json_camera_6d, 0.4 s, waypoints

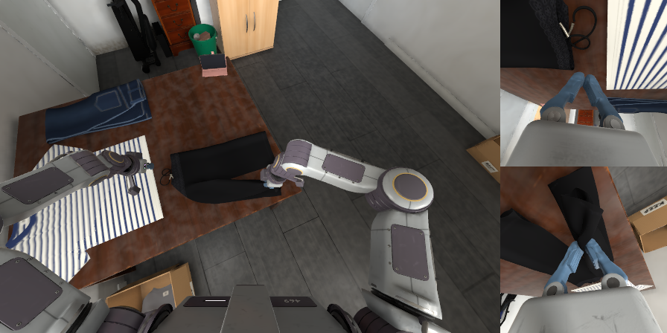R 65 58 633, -21 35 91, -1 93 -36, 3. L -387 -2 635, 2 2 100, -100 -6 3, 0. Base. Head 0 69. Camera 1326, 0 -36 -93
{"right": {"position": [0.065, 0.058, 0.633], "rotation": [0.977, 0.081, 0.196, -0.005, 0.933, -0.359], "gripper": 0.003}, "left": {"position": [-0.387, -0.002, 0.635], "rotation": [-0.065, 0.998, -0.020, -0.998, -0.064, 0.025], "gripper": 0.000}, "base": [0.000, 0.000, 0.000], "head": [0.001, 1.200]}

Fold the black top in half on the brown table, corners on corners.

{"right": {"position": [0.064, 0.057, 0.621], "rotation": [0.978, 0.081, 0.195, -0.005, 0.932, -0.362], "gripper": 0.005}, "left": {"position": [-0.387, -0.002, 0.635], "rotation": [-0.065, 0.998, -0.019, -0.998, -0.064, 0.025], "gripper": 0.000}, "base": [0.000, 0.000, 0.000], "head": [0.002, 1.200]}
